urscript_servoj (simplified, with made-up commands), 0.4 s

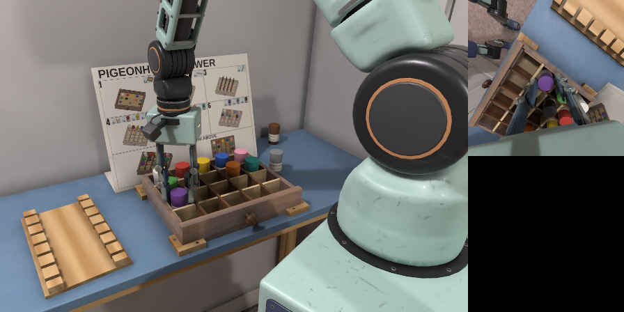R joints 4 39 -5 112 6 30 43, 475 -65 73, -1 0 -100, 83 55 0, 44. Torso joints 405. Camera -44 377 489, 57 -69 -44, -76 -65 2
servoj([0.0768, 0.6722, -0.0846, 1.9582, 0.1102, 0.5219, 0.7479])
rq_move(173)
set_torso([0.405])

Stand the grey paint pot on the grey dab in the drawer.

servoj([0.0752, 0.6556, -0.0872, 1.9604, 0.1084, 0.5360, 0.7488])
rq_move(170)
